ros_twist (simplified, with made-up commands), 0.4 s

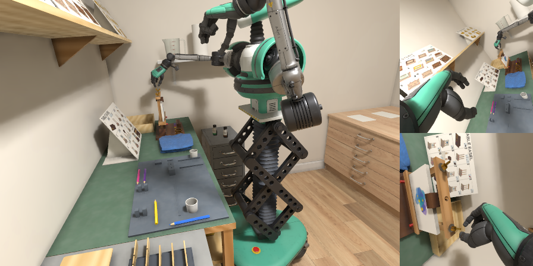R 486 -667 1097, 20 -47 -86, 86 50 -8, 6, tips 15 31 124, 16 61 125, 6 44 75, -10 40 66, -21 39 59. L 300 303 1326, 30 -40 -87, -51 71 -50, 57, tips 15 -11 124, 23 -83 126, 6 -82 126, -10 -40 66, -21 -39 59. Base. Camera 488 1039 1315, -16 -93 -34, -98 19 -8

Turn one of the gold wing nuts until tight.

right_twist: {linear: {x: 0.001, y: -0.001, z: -0.002}, angular: {x: -0.01, y: 0.00, z: 0.07}}
right_gripper: {position: 0.006}
right_thumb: {thumb_x: 0.000, thumb_y: 0.000, thumb_z: 0.000}
right_index: {index_x: 0.000, index_y: 0.000, index_z: 0.000}
right_middle: {middle_x: 0.000, middle_y: 0.000, middle_z: 0.000}
right_ring: {ring_x: 0.000, ring_y: 0.000, ring_z: 0.000}
right_little: {little_x: 0.000, little_y: 0.000, little_z: 0.000}
left_twist: {linear: {x: 0.000, y: 0.000, z: 0.000}, angular: {x: 0.00, y: 0.00, z: 0.00}}
left_gripper: {position: 0.057}
left_thumb: {thumb_x: 0.000, thumb_y: 0.000, thumb_z: 0.000}
left_index: {index_x: 0.000, index_y: 0.000, index_z: 0.000}
left_middle: {middle_x: 0.000, middle_y: 0.000, middle_z: 0.000}
left_ring: {ring_x: 0.000, ring_y: 0.000, ring_z: 0.000}
left_little: {little_x: 0.000, little_y: 0.000, little_z: 0.000}
cmd_vel: {linear: {x: 0.000, y: 0.000}, angular: {z: 0.000}}
